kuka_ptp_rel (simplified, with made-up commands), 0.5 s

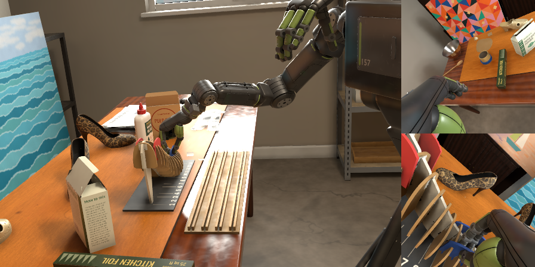R joints 20 40 -11 91 15 -70 42, 544 -439 107, 9 -6 -99, 86 -50 11, 0, tips 15 39 124, 24 52 125, 7 53 125, -10 43 56, -22 41 51. L joints 115 50 -76 114 85 -98 63, 444 184 484, 0 0 -100, -100 0 0, 96, tips 15 12 123, 21 -106 124, 4 -106 125, -13 -107 122, -28 -104 102. Torso joints 455. Base. Camera 967 943 625, -34 -89 -31, -92 38 -8

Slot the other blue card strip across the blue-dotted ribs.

R: PTP_REL {A1 -0.03, A2 0.01, A3 0.02, A4 0.05, A5 0.00, A6 -0.01, A7 0.01}
R: GRIP(9.7)
R: SET_thumb({thumb_x -1.0, thumb_y -21.5, thumb_z 6.2})
R: SET_index({index_x 2.4, index_y 14.3, index_z 3.9})
R: SET_middle({middle_x 1.6, middle_y 14.3, middle_z 4.9})
